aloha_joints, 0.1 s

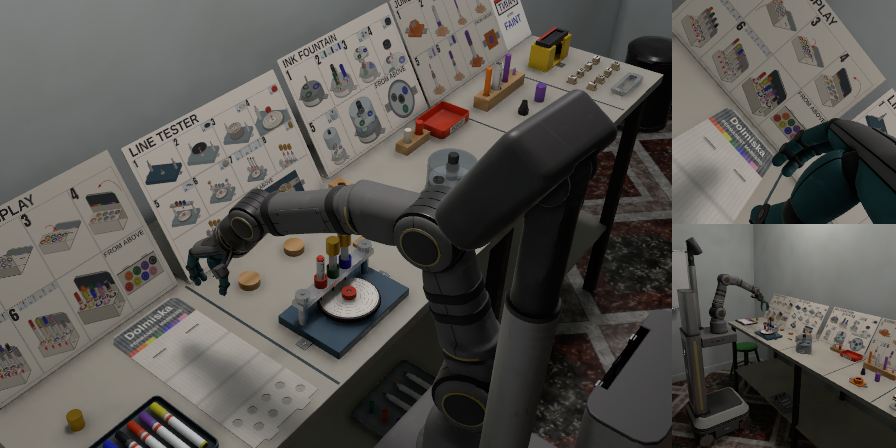R joints -15 10 -8 105 -3 28 6, 536 70 1012, 0 0 -100, 100 6 0, 38, tips 13 14 105, 20 64 106, 6 64 106. Torso joints 530. Base. Camera -263 685 1920, 51 -60 -62, -77 -64 -1
[-0.260, 0.179, -0.136, 1.838, -0.049, 0.481, 0.106, 0.47, 0.013, 0.014, 0.105, 0.020, 0.064, 0.106, 0.006, 0.064, 0.106, 0.530, 0.000, 0.000, 0.000]

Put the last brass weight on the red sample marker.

[-0.444, 0.309, -0.189, 1.706, -0.143, 0.496, 0.307, 0.47, 0.013, 0.014, 0.105, 0.020, 0.064, 0.106, 0.006, 0.064, 0.106, 0.530, 0.000, 0.000, 0.000]
